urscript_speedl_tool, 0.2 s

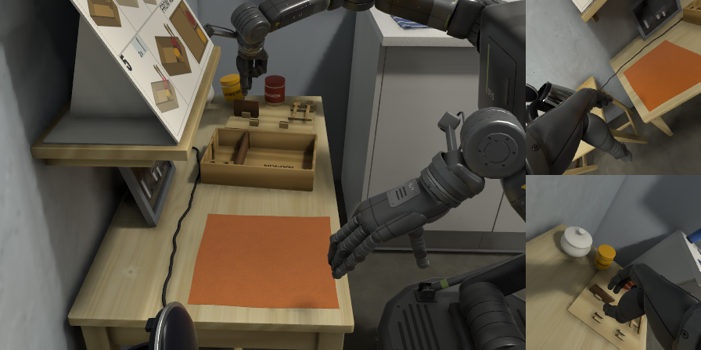R -46 538 1285, -3 100 -3, 3 3 100, 27, tips 15 26 125, 23 68 125, 7 67 125, -10 40 66, -22 40 59. L 160 483 547, 0 100 0, 100 0 -4, 96, tips 15 12 123, 21 -106 124, 4 -106 125, -13 -107 122, -28 -104 102. Base. Camera 641, 0 53 85, 100 0 0

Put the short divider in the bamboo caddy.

speedl(in_tool([0.003, 0.058, 0.025, -0.08, -0.10, 0.39]), a=5) # right
rq_move(185) # right
set_thumb([0.000, 0.000, 0.000]) # right
set_index([0.000, 0.000, 0.000]) # right
set_middle([0.000, 0.000, 0.000]) # right
set_ring([0.000, 0.000, 0.000]) # right
set_little([0.000, 0.000, 0.000]) # right
speedl(in_tool([0.000, 0.000, 0.000, 0.00, 0.00, 0.00]), a=5) # left
rq_move(0) # left
set_thumb([0.000, 0.000, 0.000]) # left
set_index([0.000, 0.000, 0.000]) # left
set_middle([0.000, 0.000, 0.000]) # left
set_ring([0.000, 0.000, 0.000]) # left
set_little([0.000, 0.000, 0.000]) # left
set_base([0.000, 0.000, 0.00])
